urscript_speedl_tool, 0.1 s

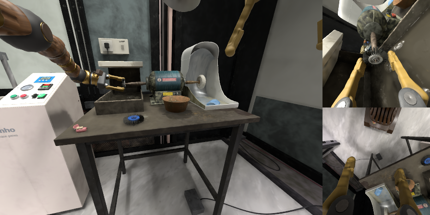R 182 -39 199, 0 100 0, -83 0 55, 100. L -235 72 648, 88 25 39, 12 69 -71, 58. Camera 180, 0 32 95, 100 1 0

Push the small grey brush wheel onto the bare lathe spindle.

speedl(in_tool([0.000, 0.000, 0.000, 0.00, 0.00, 0.00]), a=5) # right
rq_move(0) # right
speedl(in_tool([0.004, -0.004, 0.022, 0.00, 0.00, 0.00]), a=5) # left
rq_move(140) # left
